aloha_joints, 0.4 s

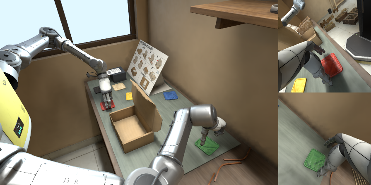R joints 59 40 -58 73 47 -55 40, 828 -231 82, 1 0 -100, 99 15 1, 95, tips 10 -4 134, 26 107 136, 7 107 135, -11 43 72. L joints 59 81 -82 117 119 -42 -68, 481 307 45, 0 -3 -100, 6 100 -3, 103, tips 9 9 133, 26 -111 135, 7 -110 135, -11 -43 71. Torso joints 727. Base. Camera 362 -557 690, 31 76 -58, 91 -42 -6
[1.027, 1.419, -1.423, 2.038, 2.084, -0.732, -1.179, 0.99, 0.009, 0.009, 0.133, 0.026, -0.111, 0.135, 0.007, -0.110, 0.135, -0.011, -0.043, 0.071, 1.021, 0.706, -1.016, 1.281, 0.822, -0.959, 0.692, 0.92, 0.010, -0.004, 0.134, 0.026, 0.107, 0.136, 0.007, 0.107, 0.135, -0.011, 0.043, 0.072, 0.727, 0.000, 0.000, 0.000]

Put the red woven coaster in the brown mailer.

[0.991, 1.386, -1.431, 2.009, 2.057, -0.705, -1.195, 0.99, 0.009, 0.009, 0.134, 0.026, -0.111, 0.136, 0.007, -0.111, 0.135, -0.011, -0.043, 0.071, 1.021, 0.706, -1.016, 1.281, 0.822, -0.959, 0.691, 0.92, 0.009, -0.004, 0.134, 0.026, 0.106, 0.136, 0.007, 0.107, 0.135, -0.011, 0.043, 0.072, 0.727, 0.000, 0.000, 0.000]
